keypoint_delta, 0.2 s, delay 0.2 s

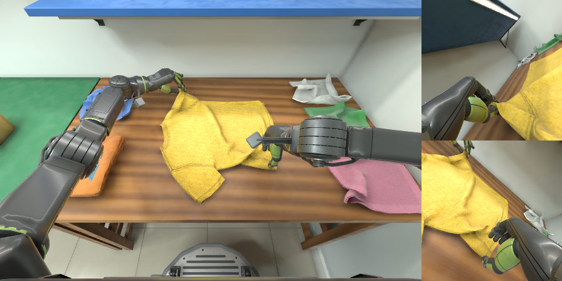R 166 428 284, 0 100 -3, 0 3 100, 41, tips 15 19 124, 21 75 125, 4 74 125, -13 75 121, -27 77 109. L -116 440 608, 57 75 34, -64 67 -38, 0, tips 15 -40 125, 22 -52 126, 6 -48 124, -12 -47 122, -28 -87 110. Base. Head 0 52. Camera 488, 0 78 62, 100 0 0

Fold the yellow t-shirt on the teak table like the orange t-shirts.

R499503499502501504501501494t500504500i500496500m500497500r500497500l500496500 L500500500t506459475i496528486m500510494r500500500l500498499 E501500
